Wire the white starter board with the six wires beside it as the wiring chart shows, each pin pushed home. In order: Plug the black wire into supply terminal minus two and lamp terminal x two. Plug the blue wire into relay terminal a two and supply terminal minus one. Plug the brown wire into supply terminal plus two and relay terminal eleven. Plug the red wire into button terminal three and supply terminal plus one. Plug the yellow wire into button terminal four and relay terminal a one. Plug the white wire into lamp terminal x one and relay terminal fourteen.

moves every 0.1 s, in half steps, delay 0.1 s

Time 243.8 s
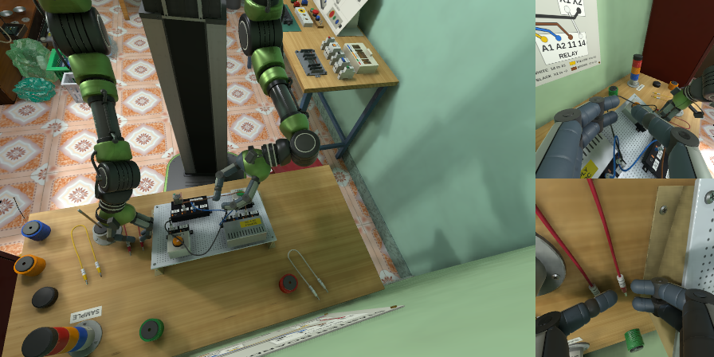C559 R429695305533589468592478532015t500483630i512515631m488515631e402596398 L491638315440535428423500564015t500517645i512485646m488484647e508596421

hold
R501500502
Rt500505500i500496500m500495500
Ri500495500
Rt500505500i500495500m500495500
Rt500505500i500495500m500494500
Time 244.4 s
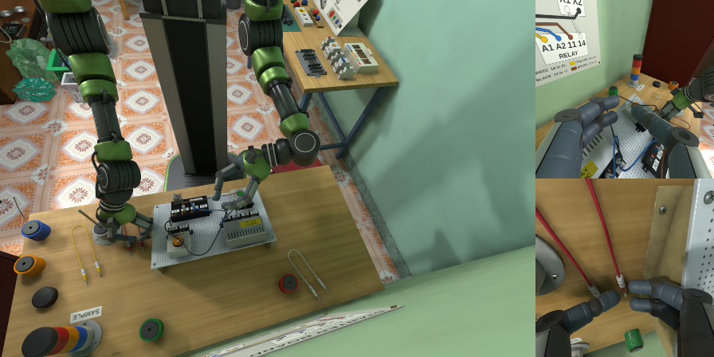C559 R430695305533589468592478532008t500487630i512512631m488512631e402596398 L491638315440535428423500564015t500517645i512485646m488484647e508596421

Rt500505500i500495500m500495500
Rt500505500i500495500m500494500
Rt500501499i500499499m500499499
R498494501t500503498i500497499m500497499
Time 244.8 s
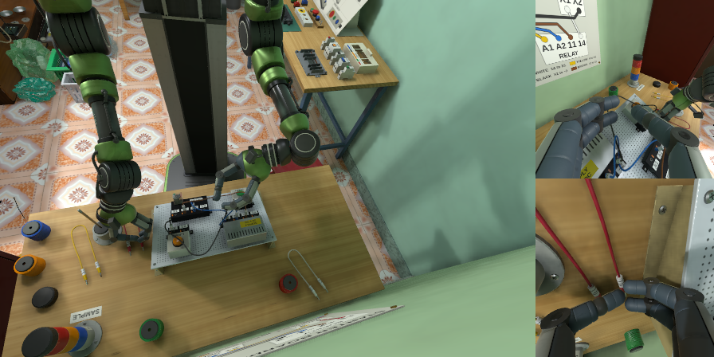C559 R430695305533589468592478532000t500492630i512507631m488506631e403596398 L491638315440535428423500564015t500517645i512485646m488484647e508596421

R499486503t500504497i500497498m500497498
R499476503t500504498i500497499
R499470503
R499468503t500500501i500499500m500499500
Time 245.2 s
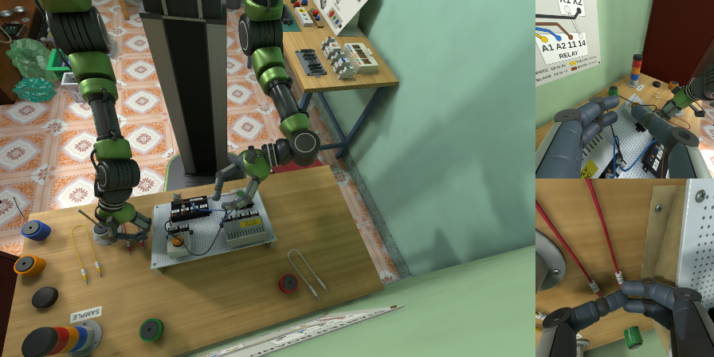C559 R429693305533589468592478532000t500495628i512505630m488504630e402596399 L491638315440535428423500564015t500517645i512485646m488484647e508596421

R500468500
R500476500
Rt500501500
hold
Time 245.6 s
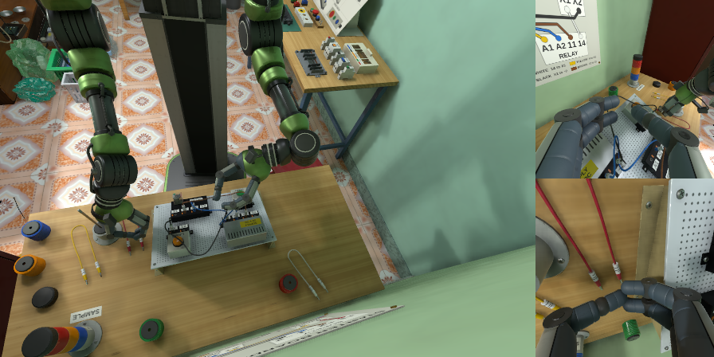C559 R430688305533589468592478532000t500494629i512505630m488504630e401596402 L491638315440535428423500564015t500517645i512485646m488484647e508596421

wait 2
Ri500501500m500500499
R499500503501502502500t500495500i500505500m500505500
R498508501t500490500i500509500m500510500
R498514501t500489500i500510500m500511500
R498518501
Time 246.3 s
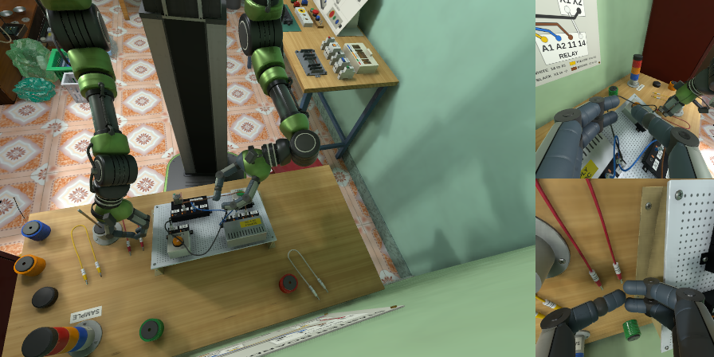C559 R429688305532589468592478531001t500491629i512509630m488508630e401596401 L491638315440535428423500564015t500517645i512485646m488484647e508596421

R498518501
hold
hold
hold
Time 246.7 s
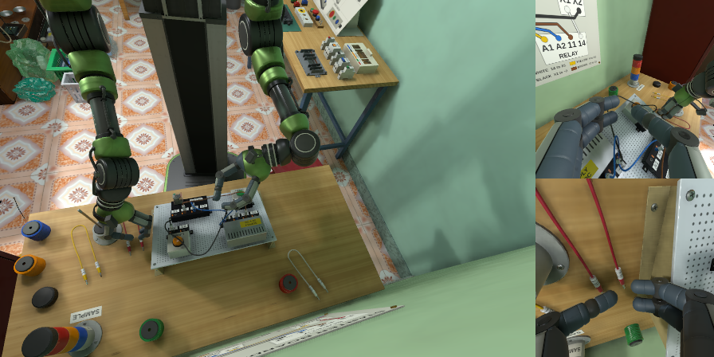C559 R429691305532590469593478531016t500483629i512516630m488516630e402596400 L491638315440535428423500564015t500517645i512485646m488484647e508596421

hold
R499502503
R499506503
R499512503
R498514501
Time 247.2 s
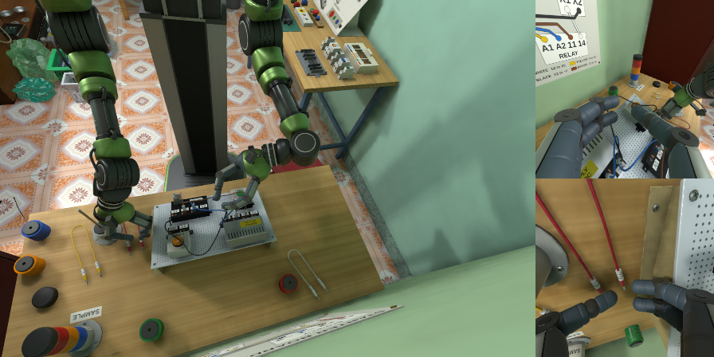C559 R429692305532589468592478531016t500483629i512516630m488516630e402596400 L491638315440535428423500564015t500517645i512485646m488484647e508596421

R498514501
R498514501
R499514503
R501514502
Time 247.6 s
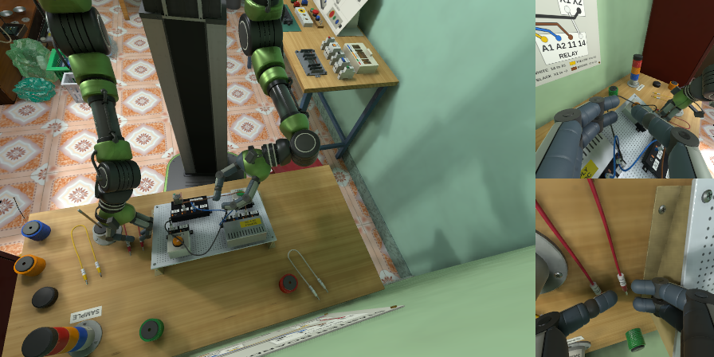C559 R429695305532590469593478531016t500483629i512516630m488516630e402596398 L491638315440535428423500564015t500517645i512485646m488484647e508596421

R501512502
R501498502
Ri500501501
hold
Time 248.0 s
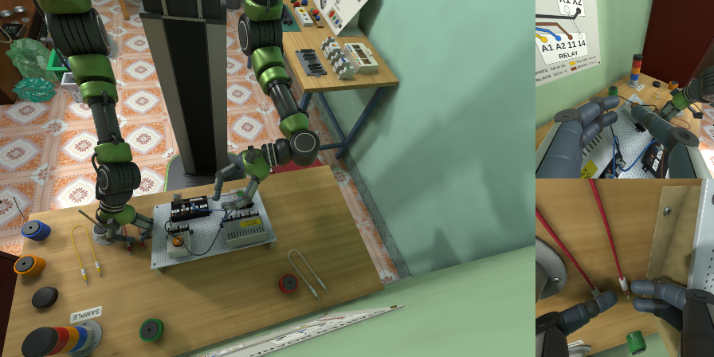C559 R429696305532589469592478531016t500483629i512515630m488516630e403596397 L491638315440535428423500564015t500517645i512485646m488484647e508596421

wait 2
Ri500502501
R499496503
R499486503500500500500 L499490503
R500468500501498502500 L499478503
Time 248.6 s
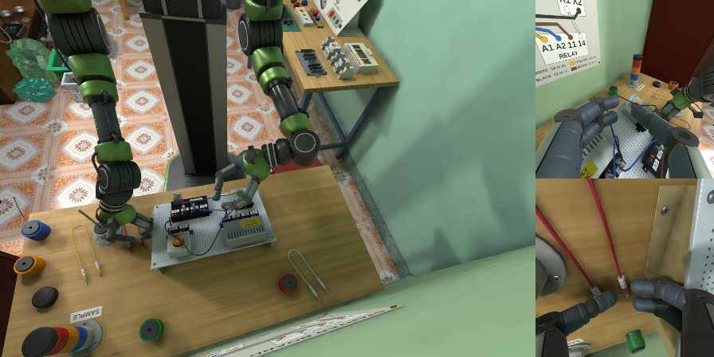C559 R429695305532589469592478531016t500483629i512515631m488516630e403596398 L491638315440535428423500564015t500517645i512485646m488484647e508596421

R503440501507494508500i500501500 L499454503
R504416500513490514500i500500499 L499434503
R505412501522484517500 L499420503
R503422501530480520500 L499418503
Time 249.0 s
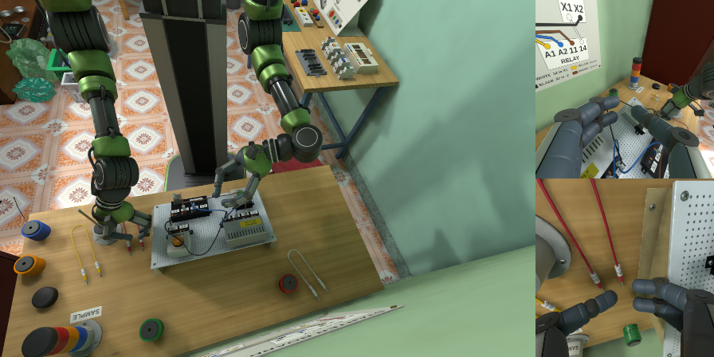C559 R429687305530591472592480533016t500483629i512517631m488516630e402596400 L492632315440535428423500564015t500517645i512485646m488484647e507596423

R495444496534478519500 L499426503
R484464493537476520500 L499436503
R475476489539476519500 L499454503
R472480488539476519500 L499468503
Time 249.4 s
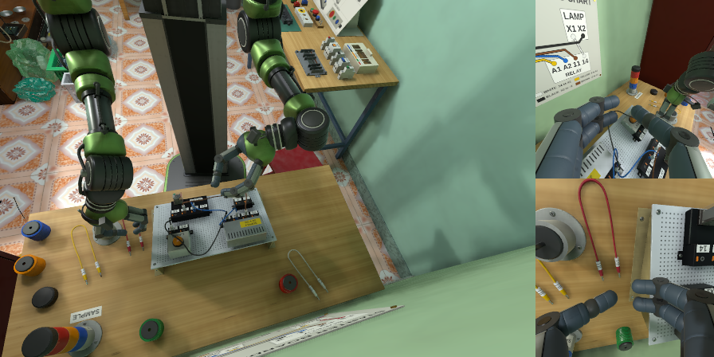C559 R429677305521597492590484541016t500483629i512516630m488516630e404596395 L491620315440535428423500564015t500517645i512485646m488484647e506596424

R476476491538474517500 L499482503
R480470493538474517500
R484468496535476517500
R485470497533478518500
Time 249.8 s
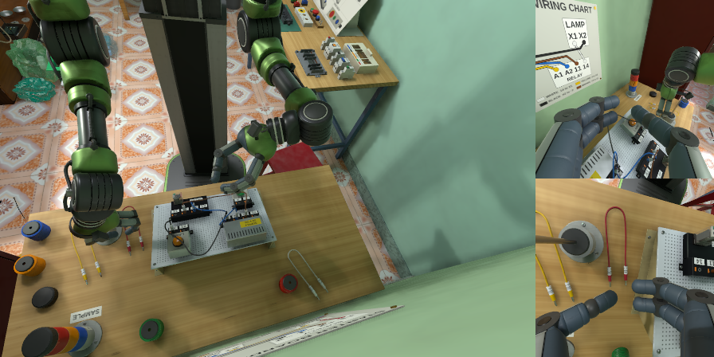C559 R424673304511598516585482550016t500483629i512516630m488516630e407594383 L491616315440535428423500564015t500517645i512485646m488484647e506596424

R485476497529480513500
R485480497525484511500
R487486498518488508500 L498498501
R490490499513492506500
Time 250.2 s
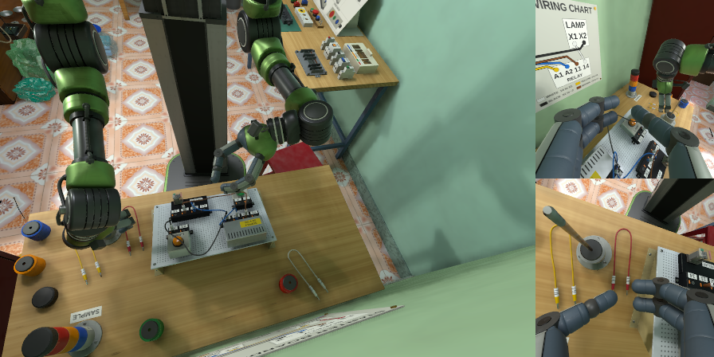C559 R422669304500594534580480556016t500483629i512516630m488516630e410591374 L492616315440535428423500564015t500517645i512485646m488484647e506596424

hold
hold
hold
hold
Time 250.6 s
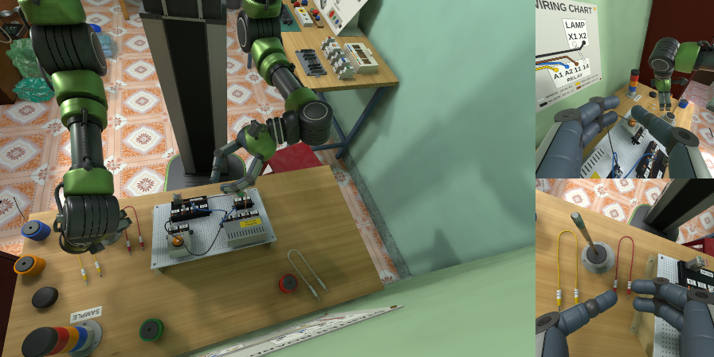C559 R420668303496592539579478558016t500483629i512516630m488516630e411589371 L491616315440535428423500564015t500517645i512485646m488484647e506596424

R499502503 L499502503
R499512503e501514497 L499514503e501514497
R499530503e501532497 L499530503e501532497
R500548500e501546497 L499550503e501548497
R500564500e501552495 L501562502e501554497
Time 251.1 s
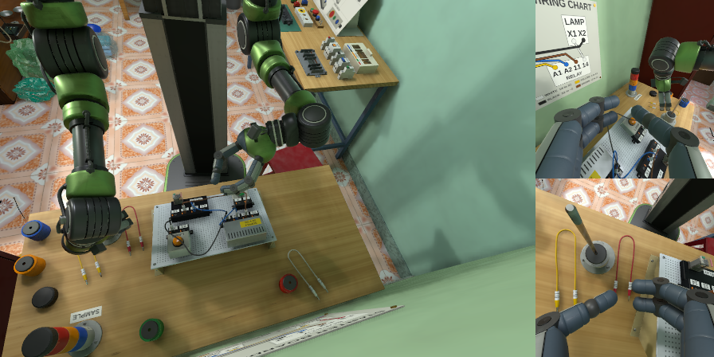C559 R420671304496592539579479558016t500483629i512516630m488516630e411591371 L491619315440535428423500564015t500517645i512485646m488484647e506597424

R500564500e501552495 L500564500e501556497
R499560503e501554497 L500560500e501556497
R499554503e500554500 L499554503e501556497
R499554503e500554500 L499552503e502556499
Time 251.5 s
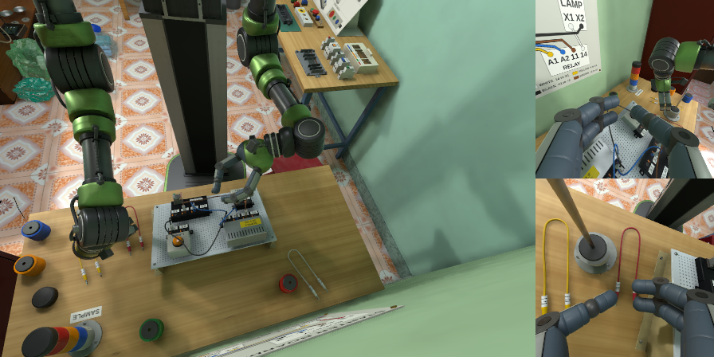C559 R420682303496592539579479558016t500483629i512516630m488516630e411600371 L492629315440535428423500564015t500517645i512485646m488484647e506606424

R499550503e500554500 L499550503e502556499
R498542501e498556501 L499542503e502556499
Re499540503 Le502540499
R500510500
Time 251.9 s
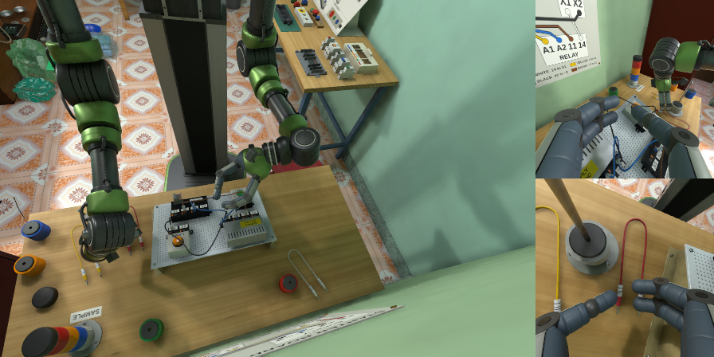C559 R420690303496592539579479558016t500483629i512516630m488516630e411609371 L492637315440535428423500564015t500517645i512485646m488484647e506616424

hold
hold
R499500503
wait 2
R499502503 L498500501
R499506503500498500500
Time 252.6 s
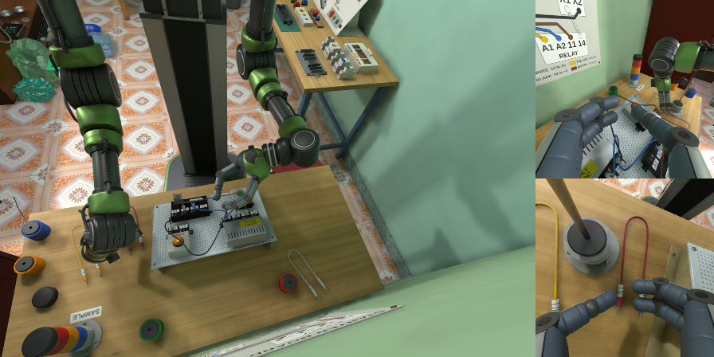C559 R420690303497592539579479558016t500483629i512516630m488516630e411612371 L492638315440535428423500564015t500517645i512485646m488484647e506618424

R499510503500496500500
R500514500
R500514500500496500500
R500514500500496500500
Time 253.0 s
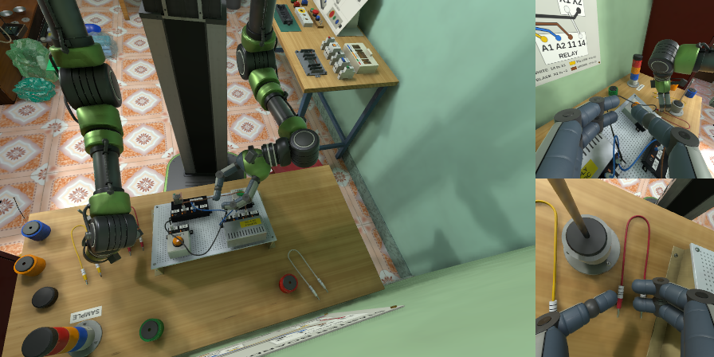C559 R420692303496592539578478559016t500483629i512516630m488516630e411612371 L491638315440535428423500564015t500517645i512485646m488484647e506618424

R500514500500494500500
R500514500
R500514500497496499500
R499514503
